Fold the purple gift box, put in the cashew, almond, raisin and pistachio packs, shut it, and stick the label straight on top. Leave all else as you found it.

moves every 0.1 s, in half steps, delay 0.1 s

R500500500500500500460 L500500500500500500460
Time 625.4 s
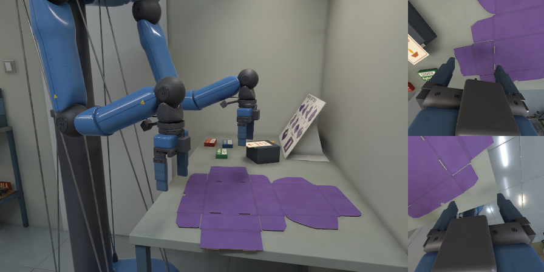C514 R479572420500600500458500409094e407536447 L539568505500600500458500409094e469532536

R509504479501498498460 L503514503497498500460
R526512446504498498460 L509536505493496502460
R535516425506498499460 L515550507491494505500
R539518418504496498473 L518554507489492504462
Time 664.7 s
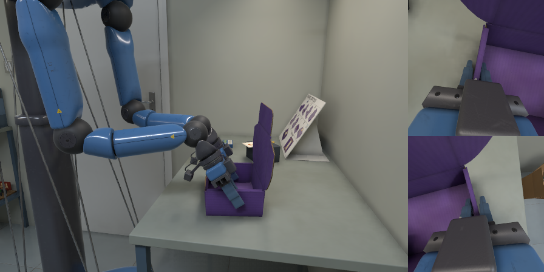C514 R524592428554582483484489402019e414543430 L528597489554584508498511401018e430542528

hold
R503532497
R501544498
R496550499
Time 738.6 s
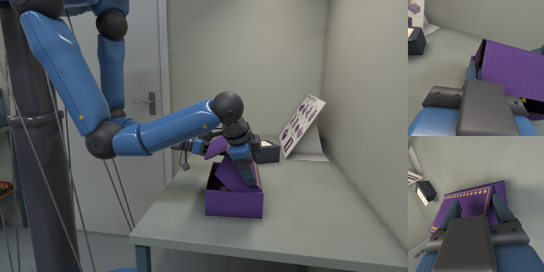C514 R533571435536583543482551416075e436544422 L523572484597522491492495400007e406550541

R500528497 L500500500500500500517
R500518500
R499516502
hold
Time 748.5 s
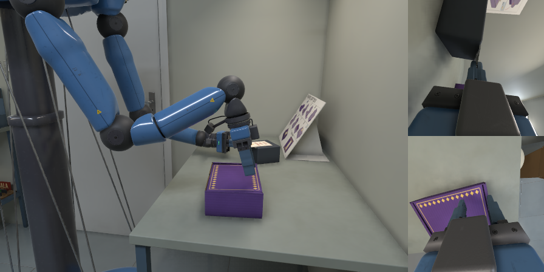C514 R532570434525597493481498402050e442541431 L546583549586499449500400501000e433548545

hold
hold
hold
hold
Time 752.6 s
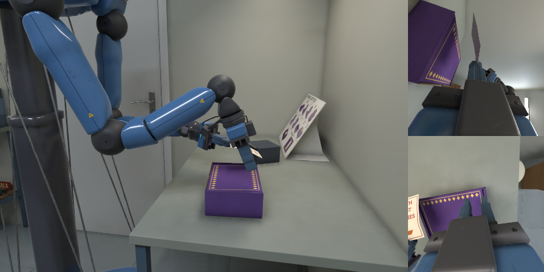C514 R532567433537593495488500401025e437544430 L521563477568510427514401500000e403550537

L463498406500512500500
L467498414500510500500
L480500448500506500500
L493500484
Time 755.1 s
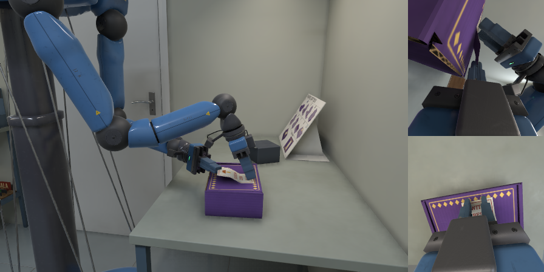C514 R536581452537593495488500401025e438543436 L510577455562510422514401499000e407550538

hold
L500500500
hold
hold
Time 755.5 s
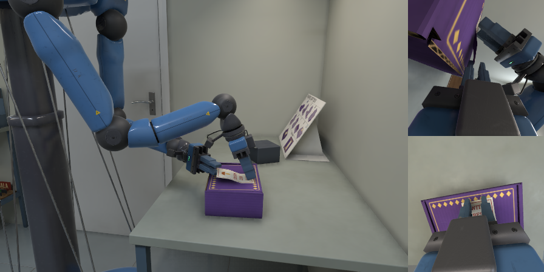C514 R536581452538593495488500401025e438543436 L510577455562510422514401499014e407550538

hold
L500500503
L496500507
L486498520
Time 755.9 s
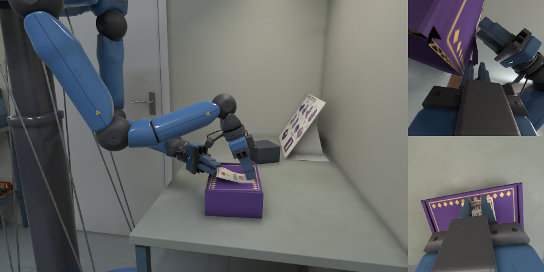C514 R536581452538593495488500401025e438543436 L510577455562510422514401499014e406550538

R500506500500500503500 L475496534
R497494500501500508500 L464496548
R489480501501498514500 L459492560500500500516
R463480504 L476484576
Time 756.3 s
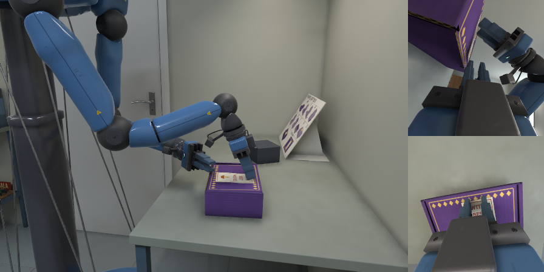C514 R536581452535594495488500401025e439542436 L504576462562510422514401498014e399549541

R438494506500500503500 L499478590
R451516504 L510474596
R482528500 L510476588
R501522498 L510488554
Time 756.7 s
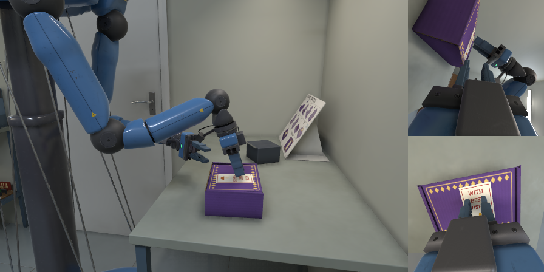C514 R527580453531595496488500401025e434545436 L502572481561510422514401498030e389547538

R503506500500500503500 L508498519
R500494500501500508500
R492480501501500514500 L503500500
R461480504
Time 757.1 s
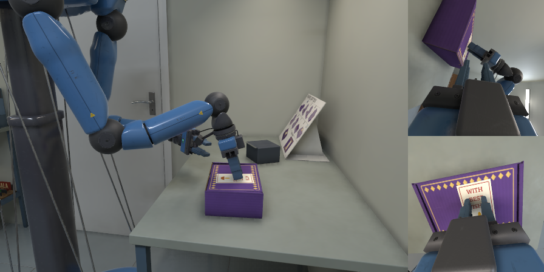C514 R526582453528596496488500401025e434544436 L503571488561510422514401498030e389547535

R434496508500500503500
R449516505
R480528502
R499522502
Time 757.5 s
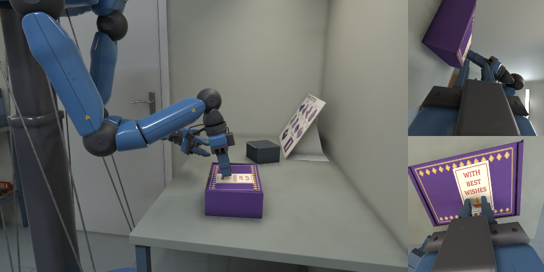C514 R517581454525597497488500401025e429546435 L503570488561510422514401498030e389547535

hold
R503508500
hold
hold
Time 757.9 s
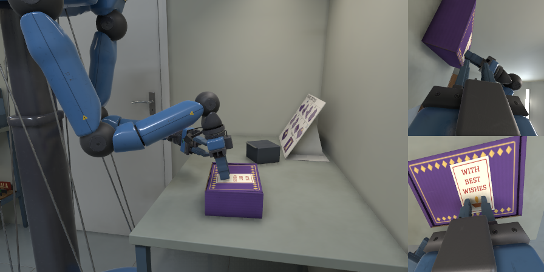C514 R516582454524597497488500401025e428547435 L503570488562510422514401498030e389547535

hold
hold
L506500499
hold
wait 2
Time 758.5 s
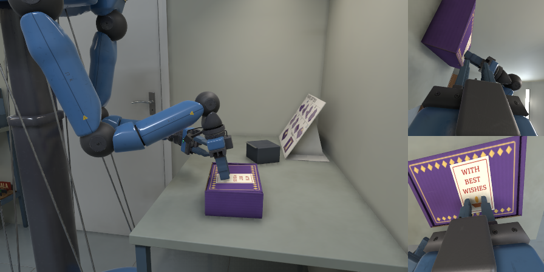C514 R516582454524597497488500401025e428547435 L503570488562510422514401498030e389548535

R500466490499500494515 L503502500500500500530
R496428476499500489535
R487420453499500489500 L500498500
R477436430498500490500
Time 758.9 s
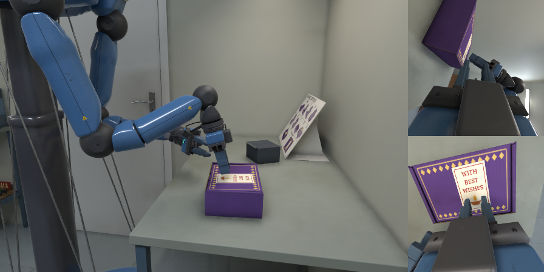C514 R516575452528596497488500401025e427547434 L504571488562510422514401499030e390548535

R474452414499500492500
R472462408499500492500 L498500499
R475468407498502493500
R477472414498502496500
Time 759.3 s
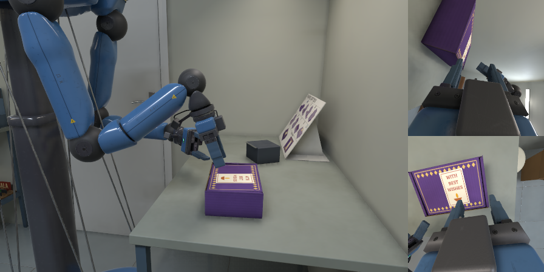C514 R510563434535594496488500401060e421549429 L504570488562510422514401498060e389548535

R485482449500500497500
R494494482
hold
hold
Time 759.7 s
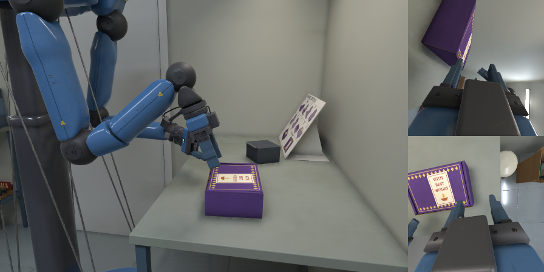C514 R507559422537593496488500401060e418549427 L504571488562510422514401498060e389548535

hold
hold
hold
L497500500
hold
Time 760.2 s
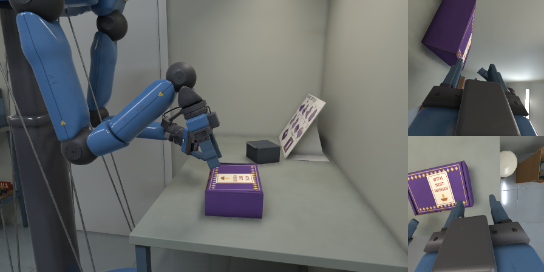C514 R507560422537593496488500401060e418549427 L504571488562510422514401498060e389548535

hold
hold
hold
hold
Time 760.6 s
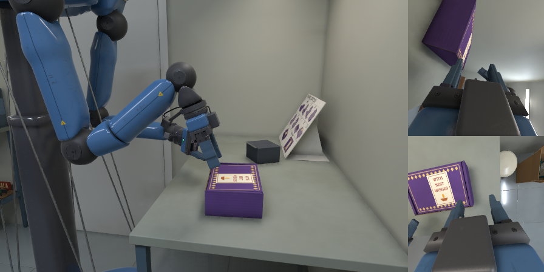C514 R507559422537593496488500401060e419549427 L503571488562510422514401498060e389547535

hold
hold
hold
hold
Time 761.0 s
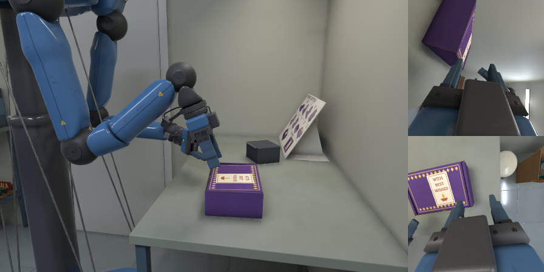C514 R507560422537593496488500401060e419549427 L503571488562510422514401498060e389547535

done
